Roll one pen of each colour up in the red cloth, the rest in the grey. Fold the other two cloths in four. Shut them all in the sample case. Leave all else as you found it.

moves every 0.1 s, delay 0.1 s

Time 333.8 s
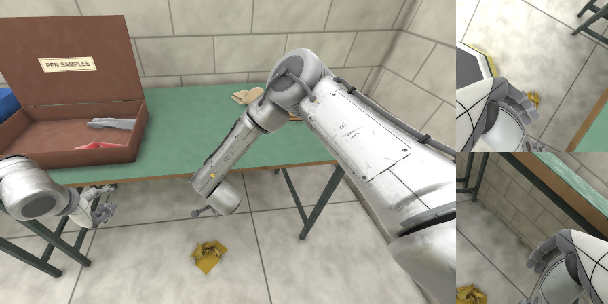C543 R484670355500600500467500594049t513518634i526583636m507583635r489543571e534545344 L409634338524550583513413548035t514475634i526424636m507424635r489457571e349563250

R501521500e500521500 L501521499e500521501
R501524500e500524500 L501523500e500524501
R501526499e500526500 L500526500e500526501
R500528499e500528500 L500528499e500526500
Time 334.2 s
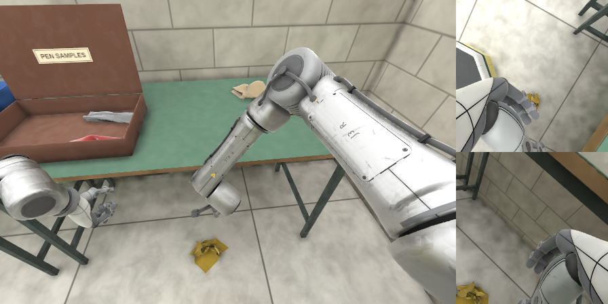C543 R485670355500600500467500594049t513518634i526583636m507583635r489543571e534545344 L409634338524550583513413548035t514475634i526424636m507424635r489457571e349563250

R500527499e500527500 L501527499e500526500
R501524500e500524500 L501524499e500524501
R501523500e500523500 L501523499e500523501
R501524500e500524500 L501524499e500524501
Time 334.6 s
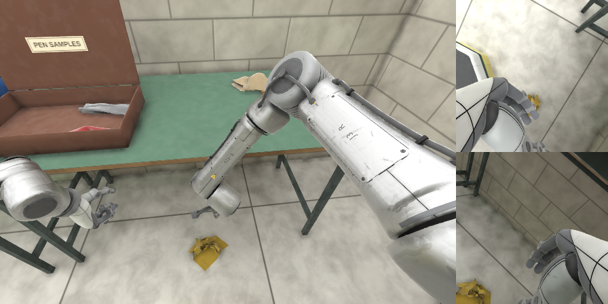C543 R484671355500600500467500594049t513518634i526583636m507583635r489543571e534546344 L409635338524550583513413548035t514475634i526424636m507424635r489457571e349564250

R500524499e500524500 L501524499e500525500
R500523499e500523500 L501523499e500524500
R501523499e500523500 L501522499e500523501
R501524500e500523500 L501523500e500523501
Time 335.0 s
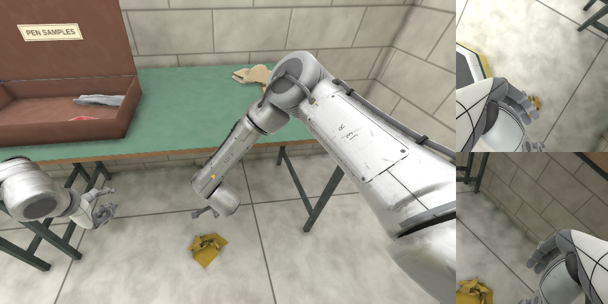C543 R484671355500600500467500594049t513518634i526583636m507583635r489543571e534546344 L409635338524550583513413548035t514475634i526424636m507424635r489457571e349564250

R501522500e500522500 L500522500e500523501
R500522500e500522500 L500522500e500523500
R501523499e500524500 L501523499e500524500
R501523499e500523500 L501523499e500523501
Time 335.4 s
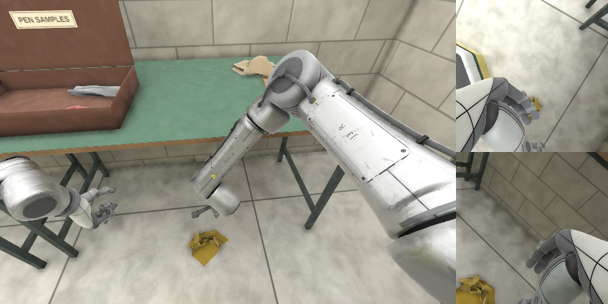C543 R484671355500600500467500594049t513518634i526583636m507583635r489543571e534546344 L409635338524550583513413548035t514475634i526424636m507424635r489457571e349564250

R501523499e500523500 L501523499e500523501
R500524500e500524500 L501523499e500524500
R500525500e500525500 L501524499e500525500
R500525499e500525500 L500525500e500524501
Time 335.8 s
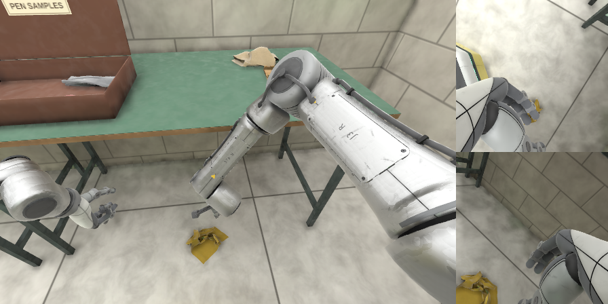C543 R484671355500600500467500594049t513518634i526583636m507583635r489543571e534546344 L409635338524550583513413548035t514475634i526424636m507424635r489457571e349564250

R501522499e500522500 L500523500e500523501
R501522500e500522500 L501522500e500523500
R501520500e500520500 L501519499e500520500
R500521499e500521500 L501520499e500520501
